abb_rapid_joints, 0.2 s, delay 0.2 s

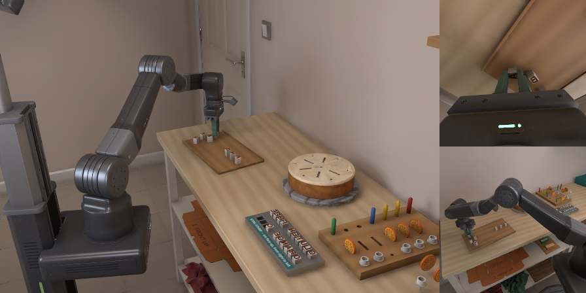R joints -65 68 36 0 76 -94, 425 622 37, 0 0 -100, -36 -93 0, 19. Torso joints 466. Base. Camera 340 -1179 802, 5 91 -42, 100 -7 -4
MoveAbsJ [-64.7,67.5,36.4,0.0,76.0,-94.1], vmax, fine, tool0;
g_MoveTo 19.1;
Set_torso [466.2];
Set_base [0.0,0.0,0.0];

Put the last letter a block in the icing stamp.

MoveAbsJ [-64.0,63.4,38.6,0.0,77.9,-94.8], vmax, fine, tool0;
g_MoveTo 12.2;
